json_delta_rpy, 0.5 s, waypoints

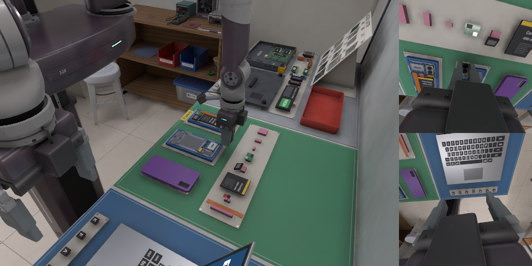R 299 -286 1066, 0 0 -100, 0 -100 0, 94. L 426 172 854, 0 0 -100, -10 -100 0, 17. Base. Camera 550 -417 1362, -27 73 -63, 93 37 2

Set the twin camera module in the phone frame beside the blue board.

{"right": {"position": {"x": -0.1, "y": -0.5, "z": -0.1}, "rotation": {"roll": 0.1, "pitch": 0.0, "yaw": 0.0}}, "left": {"position": {"x": -46.7, "y": -45.2, "z": -13.3}, "rotation": {"roll": -0.2, "pitch": 0.4, "yaw": -0.4}, "grip": 0.15}, "base": {"forward": 0.1, "left": -0.1, "turn_left": 0.0}}
